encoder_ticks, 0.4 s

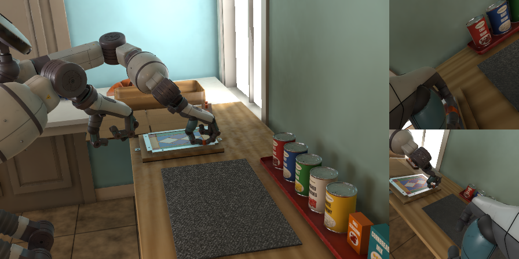R joints 147 105 -84 130 104 -75 14, 479 -441 221, -4 17 -98, 96 28 1, 18, tips 24 31 134, 25 86 135, 9 54 92. L joints 136 18 -108 97 56 -67 86, 825 -101 32, 7 1 -100, -100 7 -6, 3, tips 24 -39 132, 27 -70 135, 9 -55 78. Torso joints 295. Camera 448 -1509 641, 22 91 -35, 97 -26 -6
3717,3247,1089,3526,3236,1195,2212,18,24,31,134,25,86,135,9,54,92,3601,2258,817,3148,2691,1288,3027,3,24,-39,132,27,-70,135,9,-55,78,295

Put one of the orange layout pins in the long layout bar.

3717,3246,1089,3526,3235,1195,2212,19,24,31,134,25,86,135,9,54,93,3600,2258,817,3148,2690,1289,3028,4,24,-38,132,27,-71,135,9,-55,78,295
